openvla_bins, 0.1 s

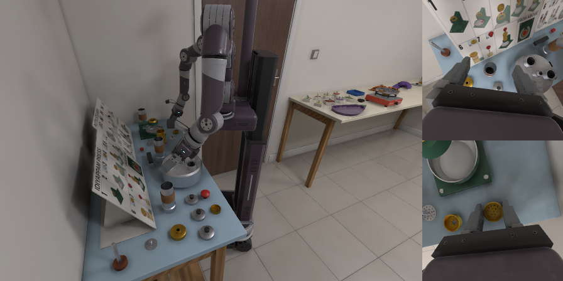R -297 -134 1482, -49 81 31, -31 -50 81, 43. L -148 73 717, -66 58 47, 20 -47 86, 94. Base. Camera 690, 2 -86 -52

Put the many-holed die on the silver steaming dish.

125 116 117 128 122 125 82 128 128 128 128 128 128 255 128 128 128
